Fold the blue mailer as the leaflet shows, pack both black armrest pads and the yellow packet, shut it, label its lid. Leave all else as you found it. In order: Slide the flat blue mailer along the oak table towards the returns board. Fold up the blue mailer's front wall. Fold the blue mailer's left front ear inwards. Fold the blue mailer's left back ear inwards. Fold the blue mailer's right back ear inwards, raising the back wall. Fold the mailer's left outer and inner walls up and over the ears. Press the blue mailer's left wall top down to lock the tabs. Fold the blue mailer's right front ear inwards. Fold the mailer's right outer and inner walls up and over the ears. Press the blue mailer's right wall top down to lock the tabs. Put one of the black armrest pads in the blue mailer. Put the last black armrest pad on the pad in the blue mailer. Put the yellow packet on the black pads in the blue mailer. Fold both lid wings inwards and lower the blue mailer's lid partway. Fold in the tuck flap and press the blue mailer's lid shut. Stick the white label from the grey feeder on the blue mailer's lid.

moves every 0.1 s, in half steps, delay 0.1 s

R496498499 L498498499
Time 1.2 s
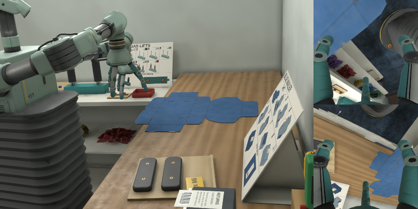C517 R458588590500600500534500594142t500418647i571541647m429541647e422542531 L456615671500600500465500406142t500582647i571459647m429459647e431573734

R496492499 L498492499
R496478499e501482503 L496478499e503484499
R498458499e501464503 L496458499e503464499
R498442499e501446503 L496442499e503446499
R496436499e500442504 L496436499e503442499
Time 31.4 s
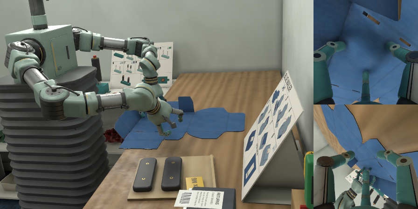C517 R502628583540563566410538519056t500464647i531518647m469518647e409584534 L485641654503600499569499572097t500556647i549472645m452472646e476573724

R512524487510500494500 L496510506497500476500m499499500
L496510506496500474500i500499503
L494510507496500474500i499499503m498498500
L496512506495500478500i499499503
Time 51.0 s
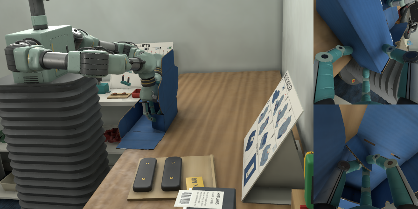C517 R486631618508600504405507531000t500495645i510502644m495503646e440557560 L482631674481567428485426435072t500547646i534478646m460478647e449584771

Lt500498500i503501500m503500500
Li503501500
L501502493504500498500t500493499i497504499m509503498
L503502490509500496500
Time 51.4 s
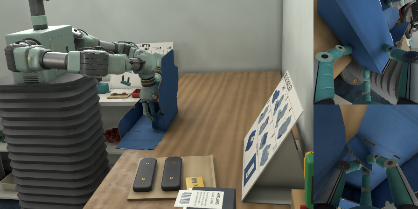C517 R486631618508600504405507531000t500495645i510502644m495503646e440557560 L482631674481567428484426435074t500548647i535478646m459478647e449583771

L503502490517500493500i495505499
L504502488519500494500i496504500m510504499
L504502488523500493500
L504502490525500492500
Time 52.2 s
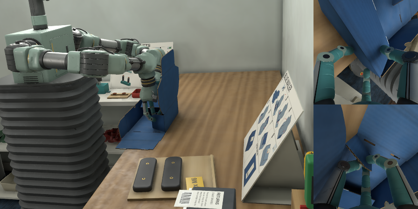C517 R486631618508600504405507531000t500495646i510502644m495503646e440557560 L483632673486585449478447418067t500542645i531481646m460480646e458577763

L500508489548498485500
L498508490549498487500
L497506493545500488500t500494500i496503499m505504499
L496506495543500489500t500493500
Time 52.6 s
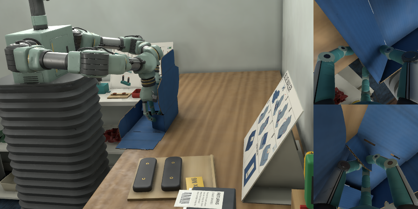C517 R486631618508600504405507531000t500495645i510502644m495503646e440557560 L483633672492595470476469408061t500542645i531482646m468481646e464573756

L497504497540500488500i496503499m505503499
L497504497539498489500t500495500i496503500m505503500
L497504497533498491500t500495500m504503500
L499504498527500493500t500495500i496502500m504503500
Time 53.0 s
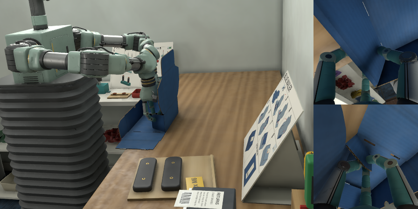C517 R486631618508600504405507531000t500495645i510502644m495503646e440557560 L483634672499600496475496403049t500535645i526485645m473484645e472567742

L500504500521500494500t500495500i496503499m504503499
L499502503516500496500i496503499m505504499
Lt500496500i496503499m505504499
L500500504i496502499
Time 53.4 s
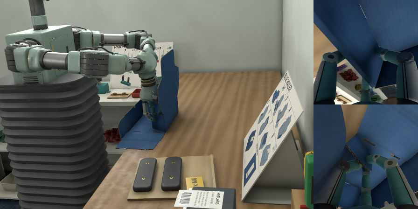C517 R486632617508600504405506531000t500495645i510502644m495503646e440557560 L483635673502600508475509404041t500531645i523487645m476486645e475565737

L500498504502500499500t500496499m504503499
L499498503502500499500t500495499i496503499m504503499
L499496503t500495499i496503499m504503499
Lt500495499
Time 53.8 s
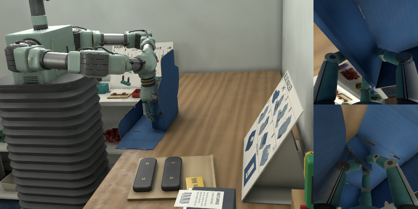C517 R486632618508600504405506531000t500495645i510502644m495503646e440557560 L483635673503600509475510404035t500529646i520488644m480488644e475564736

L500494500t500494499i496503499m505503499
L498494501t500492498i495503499m505504498
Lt500491498i494504499m506505498
L498494501t500491497i493505497m507506497
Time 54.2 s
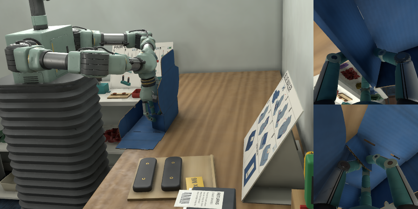C517 R486632618508600504405506531000t500495645i510502644m495503646e440557560 L483635673503599510475510404028t500526646i517489644m483489644e475564736

Lt500490497i492506496m508507496
Lt500489496i492507496m509507496
Lt500488496i492507496m509508496
Lt500487495i491508495m509509495
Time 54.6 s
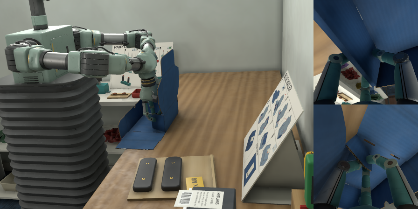C517 R486631617508600504405506531000t500495645i510502644m495503646e440557560 L483634673503599510475510404023t500524645i513490644m486490644e475564737

L499496498t500486495i490509495m509509495
L499494498t500485494i490510494m510510494
Lt500484493i490511493m511511493
L499492498t500483493i489512492m511512492
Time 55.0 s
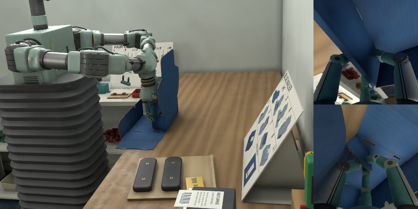C517 R486631618508600504405507531000t500495645i510502644m495503646e440557560 L483634673503599510475510404020t500524646i512491644m488490644e475564737

Lt500482492i488513491m511513492
Lt500482492i487513491m512514492
Lt500481492i486514490m513514491
Lt500481491i486514489m513514490
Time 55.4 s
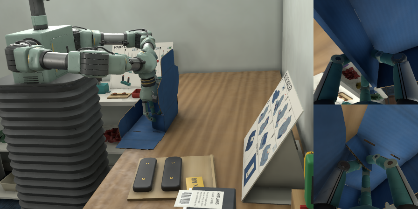C517 R486631617508600504405506532000t500495645i510502644m495503646e440557560 L483634673502599510475510404013t500520645i509492643m491492643e475563737

L498496496t500482491i486515489m512515490
Lt500485492i487514489m513513490
Lt500491496i493508495m507508495
L498498496t500499500i500501500m501501500
L498502496t500501500i501499500m499499500
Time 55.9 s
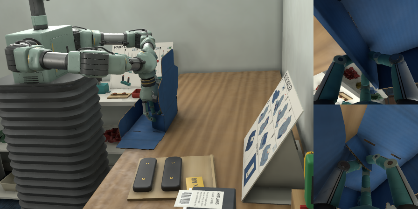C517 R486631617508600504405506532000t500495645i510502644m495503646e440557560 L483634674502599510475510404005t500515643i506494642m493494642e475563737

L498504496t500502500i502499500m498499500
L498506496t500503499i503499499m497499499
L499506498t500508501i510496501m490497501
Lt500510502i518494503m484494503
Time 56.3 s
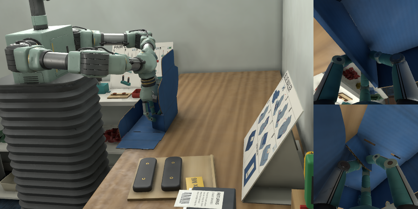C517 R486631618508600504405507531000t500495645i510502644m495503646e440557560 L483635673503599510475510404013t500518644i508491642m491491642e475564736

L497502499t500509502i520493504m481493504
Lt500506502i512496503m488495503
Lt500504501i504498501m496498501
Li500500501
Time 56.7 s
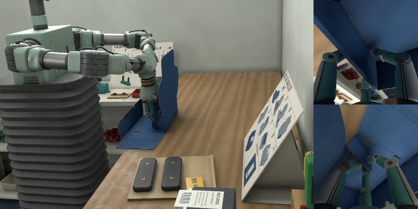C517 R486631617508600504405507531000t500495645i510502644m495503646e440557560 L483635673503599510475510404044t500528646i527485646m473484646e475564736

Lm501501500
hold
hold
L499498503
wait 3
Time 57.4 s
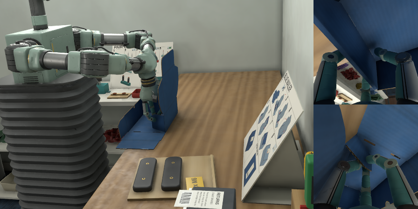C517 R486631618508600504405507531000t500495645i510502644m495503646e440557560 L483635673503599510475510404044t500530646i527485647m474485646e475564737

R494510502497498499500 L500478500t500504500i503498500m497498500
R493510503493500492500 L500456500t500512500i510494500m490494500
R493510505487500488500 L500438500t500514500i512493500m488493500
R493508505486500486500 L498434501
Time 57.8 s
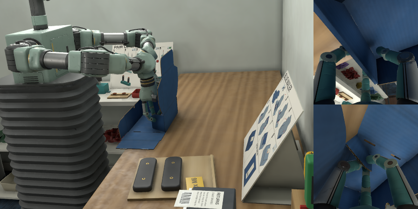C517 R486632618512599500406512531000t500495645i510503644m495503646e441556561 L484630673503599510475510404063t500540647i534480647m466481646e475561737

R493508505486498486500 L497434499
R493508503486498486500 L498438496
R493508503486498486500 L500450489496500502500
R493508505486500486500 L503464481493500503500
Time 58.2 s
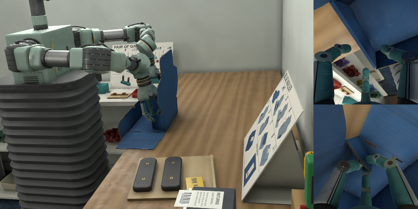C517 R485632618521597491407523529000t500495646i510502644m495503646e442554563 L483620673503600509475510404073t500544646i539478647m462478646e475554737

R493508505486500486500 L505480474488500503500
R493508505486500486500 L507490469486500503500
R493508503484498487500 L504504472488500503500
R493508503486498486500 L502514480491500504500
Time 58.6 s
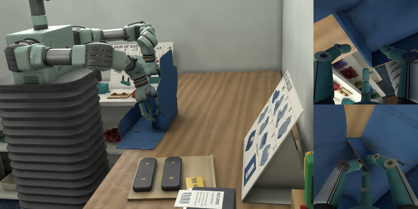C517 R485632618529594482410533527000t500495646i510502644m495503646e444552567 L485617668501600502475502403073t500545646i539478647m462478646e475555736

R493508503489498489500 L500524489
L498526496
L499526498
L498526501
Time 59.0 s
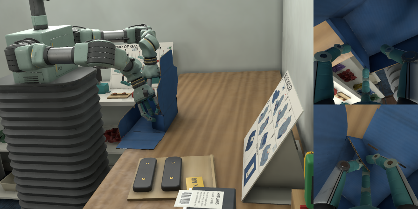C517 R485632618534591478412539525000t500495646i510502644m495503646e445551569 L485621666500600500475500403072t500545646i538478646m462478646e475558736

R496506502501500502500 L496528502500500500500
hold
L497512503i502500501m500499502
L498494501499502503500
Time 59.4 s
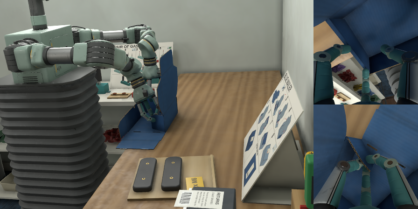C517 R485632618534591477412539525000t500495646i510502644m496503646e445551570 L485621666501600501475501403073t500545646i538478645m461478645e475558736

L498484486499510503500i502500502
R497506503 L500478468498522501500m499499502
L499490451498532501500i500500501
L500514448498534501500i499500499m500501499
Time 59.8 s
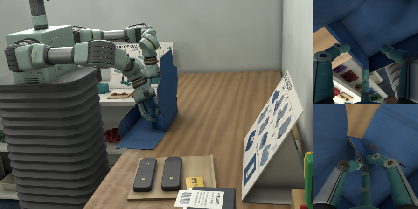C517 R485632618534591477411539526000t500495646i510502644m495503646e445551570 L485619662500600500465500406075t500545646i540477647m461477648e477556731

L499558461500524500500m500501499
L499592481e499566477
L498604496
L498594501
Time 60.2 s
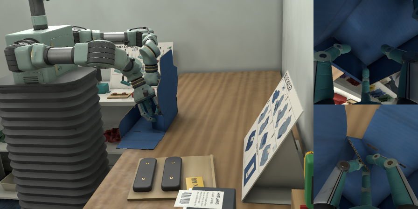C517 R485632618534591478412539526000t500495646i510502644m496503646e445551570 L485632657500600501455500410074t500545646i539478646m461478647e477564726

L498568501
L497548499
L497526499
Li500500501
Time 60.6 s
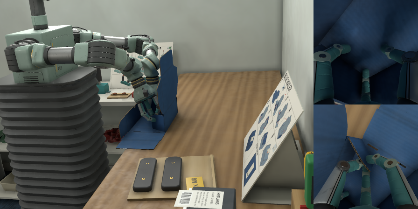C517 R485632618534591477412539526000t500495646i510502644m496503646e445551570 L485641657500600500456500410074t500544646i539477646m460477646e476570725

hold
Li500501501m501501501
hold
R497508503i469486475m532481469 Lt500502500
Rt500515488i478491485m521487480 Lt500502501
Rt500493498i499503498m498500496 Li500502502m502501502
Rt500482500i514512502m481511500 Li501502502
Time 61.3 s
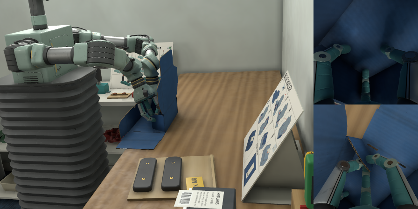C517 R485632618534591477412539526000t500495646i511502644m495503646e445551570 L485641657500600500456501410074t500544646i539477646m460477646e476570725

Rt500477502i517514503m479513502
Ri517514503 Lm502501501
Ri512510502 Lm503501501
Ri506505501
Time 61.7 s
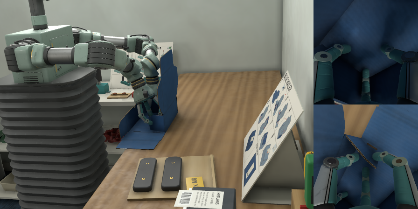C517 R485633618533592478411539525039t500473646i526514646m477513646e445552570 L486640657501600501456501410074t500545647i538477647m460478647e476569725

Ri499499500
Ri496497500
Ri495497500 Li502501501
Ri495497500
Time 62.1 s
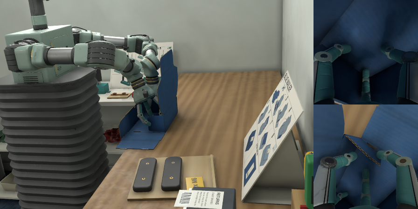C517 R485633618533592478411539525047t500470647i530517647m474515647e445552570 L486640657501600501456501410074t500545647i538478647m460478647e476569725

R499498498500496500500
R500494500500482500500i497498499 Lm504501501
R498488501501466502500i498498499 Lm504501500
R499484503501454502500
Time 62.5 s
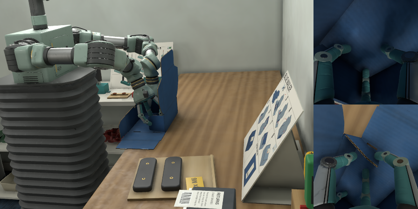C517 R485633618535592480410538520044t500470647i526515647m474515647e445551568 L486640657501600501456501410074t500545647i538478647m460478647e476569725

R497484503502450504500 Li503501500
R497484503503450501500
R497486503504452498500 Lt500502499
R497486503506452493500e477490460
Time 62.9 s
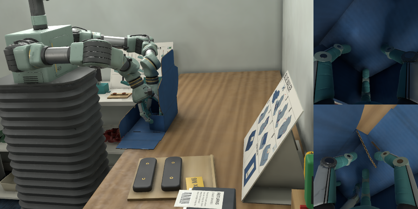C517 R485630619538592491407537494044t500470647i525515646m474515647e442549562 L485641657500600500456500410074t500545647i539477646m460477646e476570725

R495490504509454490500e473500455 Lt500502500m505501501
R493492503511456485500i500500499 L498516501498502501500t500500501
R491494506513458479500 Li500501501m504501500
R493494505516458476500 Lt500496500i495504500m507504500
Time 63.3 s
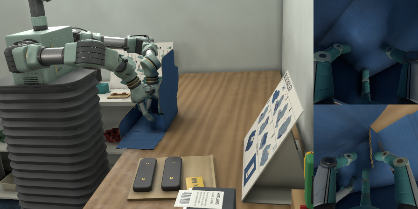C517 R484629620544590506415544471044t500470647i526515646m474515647e436550554 L485641657500600501456501410075t500546646i539477646m460477646e476570725

R494496507517460474500i500499500 Lt500493499i491506499m509505499
R499498509520464470500 Lt500494499i492505499
R505498513524470469500 L496516502i494504500m508504500
R512498514524476469500 Lt500499500i499501500m506503500
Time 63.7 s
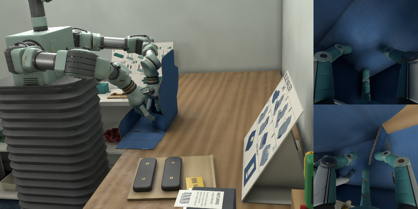C517 R484628622553582524429558460045t500470647i527515646m474515647e431555546 L486641657500600500455500410069t500542646i535480645m461478646e476570725

R516498517525482471500i499499501e444602462 L497514503t500500501i502499501m504502501
R521498515523488471500e431644474 Lt500501501m503502501
R531500511521494472500e417678488 Li503499501
R538504502520498475500i499499500e428654503 Lt500502500m502501500
